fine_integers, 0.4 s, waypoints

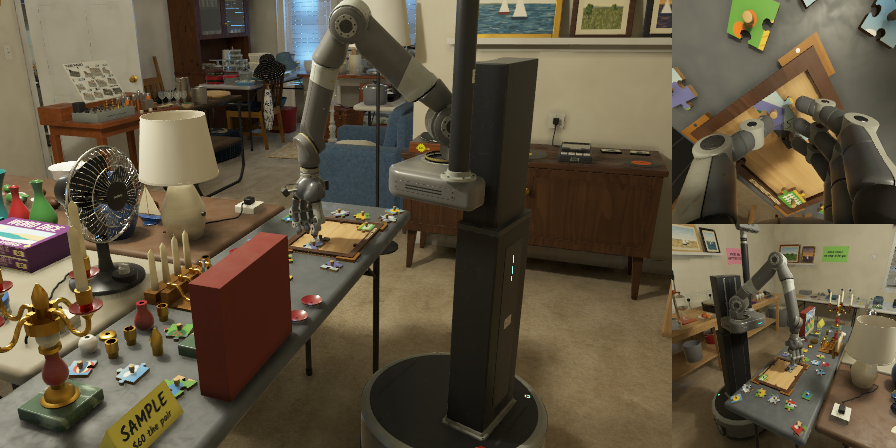R 455 159 69, 2 0 -100, 94 -33 2, 24, tips 0 -25 176, 30 22 178, 0 22 178, -30 22 178. Base. Camera -743 1473 722, 60 -72 -34, -77 -63 -2
45534,15901,6894,25544,18119,312,2372,0,-2501,17583,3034,2236,17799,0,2201,17834,-3034,2223,17806,0,0,0

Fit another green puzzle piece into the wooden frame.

45230,25779,6774,28971,12015,64,2375,0,-2525,17612,3034,2106,17767,0,2224,17846,-3034,2266,17815,1,1,-1
